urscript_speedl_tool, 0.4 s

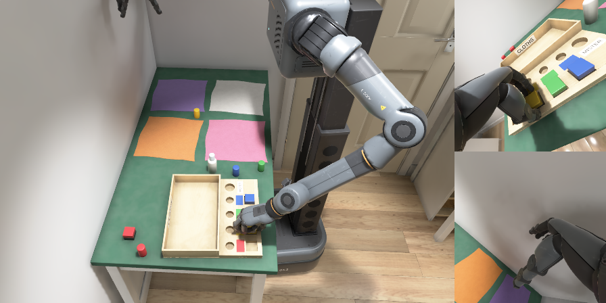R -288 524 1154, 0 100 0, -100 0 -10, 96, tips 17 -13 122, 29 106 123, 6 107 125, -18 107 121. L 79 1011 627, -3 100 0, 100 3 -2, 44, tips 17 -16 124, 26 -77 125, 6 -77 125, -13 -40 67. Base. Camera 1051, 0 72 69, 100 0 0

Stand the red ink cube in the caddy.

speedl(in_tool([0.000, 0.000, 0.000, 0.00, 0.00, 0.00]), a=5) # right
rq_move(0) # right
set_thumb([0.000, 0.000, 0.000]) # right
set_index([0.000, 0.000, 0.000]) # right
set_middle([0.000, 0.000, 0.000]) # right
set_ring([0.000, 0.000, 0.000]) # right
speedl(in_tool([-0.001, -0.021, -0.091, 0.00, 0.00, 0.00]), a=5) # left
rq_move(133) # left
set_thumb([0.000, 0.000, 0.000]) # left
set_index([-0.001, -0.002, 0.000]) # left
set_middle([0.000, 0.000, 0.000]) # left
set_ring([0.000, 0.000, 0.000]) # left
set_base([0.000, 0.000, 0.000])
